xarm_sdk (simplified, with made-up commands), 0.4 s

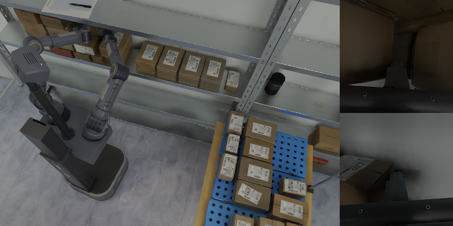R 711 87 1251, 75 64 -17, 64 -77 -3, 0. L 625 238 1254, 61 71 -34, -76 65 0, 0. Base. Camera -457 -865 2583, 45 17 -87, 39 -92 2
right.set_servo_cartesian([710.5, 86.9, 1251.1, -168.7, -79.9, 28.8])
right.set_gripper_position(0)
left.set_servo_cartesian([625.3, 238.3, 1254.2, 179.2, 69.9, -131.4])
left.set_gripper_position(0)
base.move(0.0, 0.0, 0.0)

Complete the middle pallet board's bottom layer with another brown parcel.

right.set_servo_cartesian([684.1, 87.6, 1266.2, -167.7, -80.0, 29.1])
right.set_gripper_position(3)
left.set_servo_cartesian([606.6, 224.2, 1268.5, 179.1, 69.9, -132.4])
left.set_gripper_position(2)
base.move(-0.1, 0.0, 0.0)
